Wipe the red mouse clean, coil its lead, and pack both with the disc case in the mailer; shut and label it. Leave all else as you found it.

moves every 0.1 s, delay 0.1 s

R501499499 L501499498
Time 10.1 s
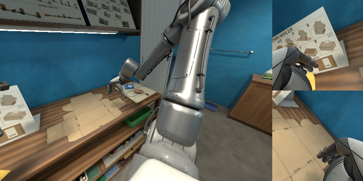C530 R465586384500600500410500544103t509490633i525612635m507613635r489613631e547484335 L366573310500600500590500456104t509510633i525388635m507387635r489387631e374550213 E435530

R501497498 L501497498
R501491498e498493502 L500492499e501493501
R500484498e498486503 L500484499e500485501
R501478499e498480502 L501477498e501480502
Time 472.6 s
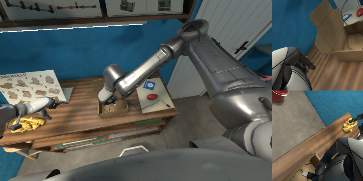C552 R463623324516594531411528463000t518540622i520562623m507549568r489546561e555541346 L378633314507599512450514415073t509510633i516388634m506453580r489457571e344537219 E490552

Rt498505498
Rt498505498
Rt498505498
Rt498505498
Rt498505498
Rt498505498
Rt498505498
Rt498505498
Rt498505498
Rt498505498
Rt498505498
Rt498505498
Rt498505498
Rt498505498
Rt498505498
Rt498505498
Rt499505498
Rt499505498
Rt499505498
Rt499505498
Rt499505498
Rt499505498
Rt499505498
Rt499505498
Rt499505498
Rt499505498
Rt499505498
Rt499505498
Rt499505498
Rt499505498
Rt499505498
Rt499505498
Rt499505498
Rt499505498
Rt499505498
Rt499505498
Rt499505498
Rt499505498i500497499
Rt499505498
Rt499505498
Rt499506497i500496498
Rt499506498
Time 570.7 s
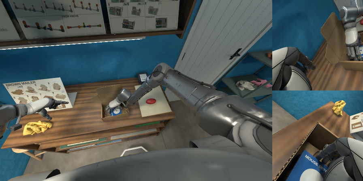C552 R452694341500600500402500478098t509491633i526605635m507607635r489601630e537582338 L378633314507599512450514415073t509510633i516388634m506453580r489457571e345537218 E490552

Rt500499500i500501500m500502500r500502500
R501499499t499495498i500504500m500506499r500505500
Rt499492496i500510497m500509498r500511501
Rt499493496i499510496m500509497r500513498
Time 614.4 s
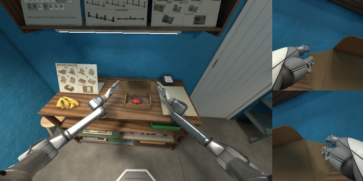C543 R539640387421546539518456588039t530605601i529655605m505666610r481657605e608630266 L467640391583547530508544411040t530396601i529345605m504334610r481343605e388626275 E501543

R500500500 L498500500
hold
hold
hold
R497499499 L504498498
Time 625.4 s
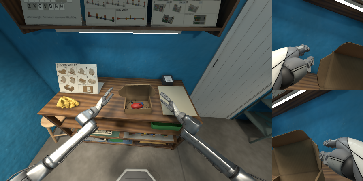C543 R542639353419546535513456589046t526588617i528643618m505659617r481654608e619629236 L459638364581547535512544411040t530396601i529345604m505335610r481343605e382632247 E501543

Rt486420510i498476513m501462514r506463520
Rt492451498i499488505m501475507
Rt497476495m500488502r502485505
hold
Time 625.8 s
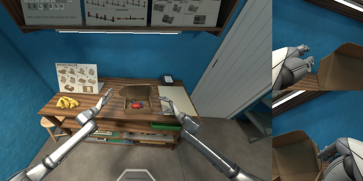C543 R542639353419546535513456589100t510497635i525612635m507616635r488616631e619629236 L459638364581547535512544411040t530396601i529345604m505335610r481343605e382632247 E501543

Rt500498499i500497501m500497500r501498500
R492497499499501493500t501505501i500494501m500495500r500495500
R483495498497502484500t501509501i500491501m500492500r500492500e528470532
R479494498496502479500t502510501i500490500m500490500r500490500e536455549
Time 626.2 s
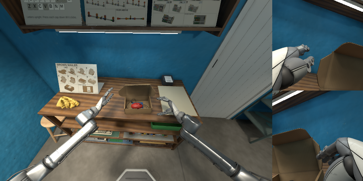C543 R540639354422552535511456589097t509495634i525607636m507610635r489610631e620627238 L459638364581547535512544411040t530396601i529345604m505335610r481343605e382632247 E501543

R480494498496502478500t502510500i500491499m500489500r500490500e530451558
R479495497495502478500t501509500i500491500m500489500r500489500e518456561
R479495496495503478500t501509500i500491500m500489500r500489500e505465560
R479495497495503478500t502509500i500490500m500489500r500489500e493474557
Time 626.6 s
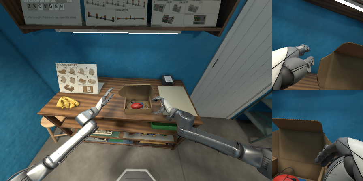C543 R532638353444576534502460592072t511507634i525595636m507596635r489597631e632610260 L459638364581547535513544411040t530396601i529345604m505335610r481343605e382632246 E501543

R478495497495502478500t501509500i500490500m500489500r500489500e482483555
R478496498495502478500t501508500i500490500m500489500r500489500e474489554
R479498498495502477500t501509500i500490500m500489500r500489500
R480498499495502477500t502509500i500494500m500495500r500495500
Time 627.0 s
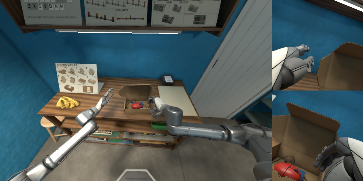C543 R524638352472591530494467594048t513517634i525582636m507582636r489583631e626602282 L459638364581547535513544411040t530396601i529345604m505335610r481343605e383632246 E501543

R482500500495502478500t501508500i500494500m500495500r500495500
R486502501496502485500t501503500m500496500r500497500
R490503503t500501499i500497499m500498499r500497500
R495505504t500501500i500499500m500499500
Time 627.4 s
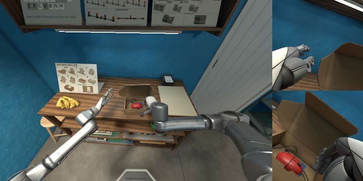C544 R519639352497597524489476596033t514525634i525575636m506575636r489576631e612602299 L459638364581547535513544411040t530396601i529345604m505335610r481343605e383632246 E501543

R498508504e496500503
R499509505e498500501
R499509507
R500510506
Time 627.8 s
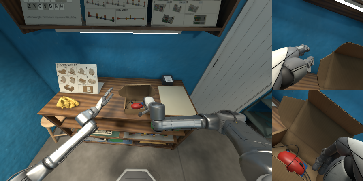C543 R517643355497597524489476596032t515526634i525575636m506575636r489576631e609603301 L459638364581547535513544411040t530396601i529345604m505335610r481343605e383632246 E501543

R500510506
R500509505
R500509505
R500513504
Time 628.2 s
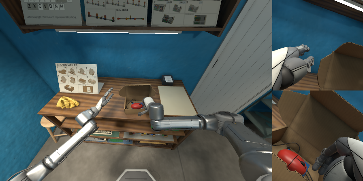C543 R517647358497597524489476597032t515526634i525575636m506575636r489576631e608604300 L459638364581547535513544411040t530396601i529345604m505335610r481343605e383632246 E501543

R501517501
R501519499e499506496
R501519499t500502500i500498500m500498500r500499500
R500513499t501505500i500494500m500495500r500496500
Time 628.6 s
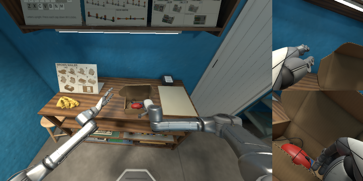C543 R517655359497597524489476596032t515526634i525575636m506575636r489575631e607607298 L459638364581547535513544411040t530396601i529345604m505335610r481343605e383632246 E501543

Rt501505500i500494500m500494500r500495500
Rt501505500i500493500m500494500r500495500
Rt501505500i500493500m500494500r500495500
Rt501504500i500493500m500494500r500495500
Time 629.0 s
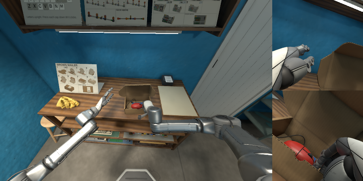C543 R517657358497597524489476596019t516532634i525567636m506568636r489570631e607608297 L459638364581547535513544411040t530396601i529345604m505335610r481343605e383632246 E501543

Rt501505500i500493500m500494500r500495500
Rt501504500i500493500m500494500r500495500
Rt501505500i500493499m500494499r500495500
Rt501505500m500494499r500495500
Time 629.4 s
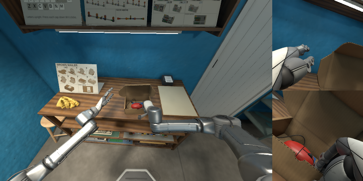C543 R517657358497597524489476596005t516538634i525559636m506561636r489564631e607608297 L459638364581547535513544411040t530396601i529345604m505335610r481343605e383632246 E501543

Rt501505500i500498499m500495500r500495500
Rt500504499i499496499m500499500r500494500
Rt502519492i497487495m500497497r500492500
Rt504532484i495479491m499493495
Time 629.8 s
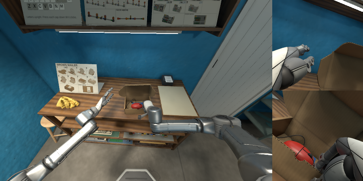C543 R517657358497597524489476596000t517540635i525557636m507557635r489557631e607608297 L459638364581547535513544411040t530396601i529345604m505335610r481343605e383632246 E501543

Rt505537480i494476488m499490494r500493497
Rt504536481r500492496
Rt504536481i494476488m500490495
Rt504536480r500493497
Rt504536480r501493497
